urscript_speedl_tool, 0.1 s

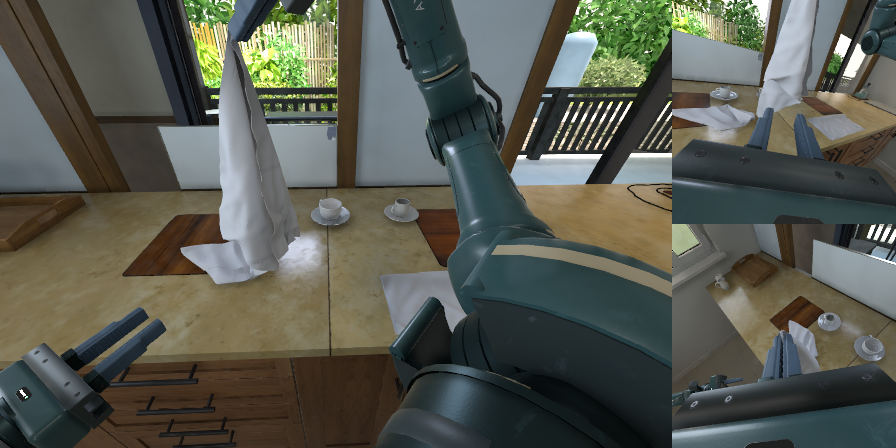R -123 -27 420, -70 58 41, 50 0 86, 2. L -256 302 211, 47 0 88, 88 -1 -47, 30. Head -47 34. Camera 528, 0 55 83, 100 0 0

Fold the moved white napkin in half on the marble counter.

speedl(in_tool([0.000, 0.000, 0.000, 0.00, 0.00, 0.00]), a=5) # right
rq_move(255) # right
speedl(in_tool([0.000, 0.000, 0.000, 0.00, 0.00, 0.00]), a=5) # left
rq_move(185) # left
set_head([0.00, 0.00])
